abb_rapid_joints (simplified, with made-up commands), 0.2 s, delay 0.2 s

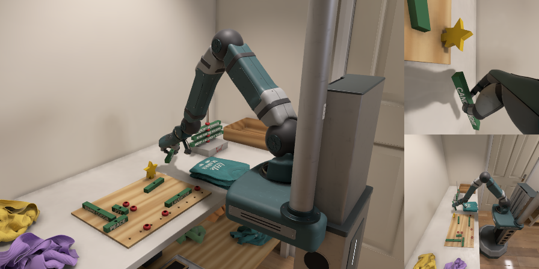R joints 13 39 115 -26 -54, 636 -148 819, 29 -56 -77, 89 46 0, 6, tips 14 32 124, 15 62 125, 7 45 63. Torso joints 569. Base. Camera -283 837 1371, 57 -75 -33, -80 -61 0
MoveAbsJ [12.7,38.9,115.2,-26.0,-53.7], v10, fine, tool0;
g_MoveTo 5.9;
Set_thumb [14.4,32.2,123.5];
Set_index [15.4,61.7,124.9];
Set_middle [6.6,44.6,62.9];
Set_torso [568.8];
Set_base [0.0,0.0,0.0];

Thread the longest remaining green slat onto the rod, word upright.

MoveAbsJ [17.5,28.1,111.8,-10.5,-51.1], v400, fine, tool0;
g_MoveTo 0.0;
Set_thumb [15.3,41.2,120.9];
Set_index [16.7,52.6,122.2];
Set_middle [6.6,44.2,63.7];
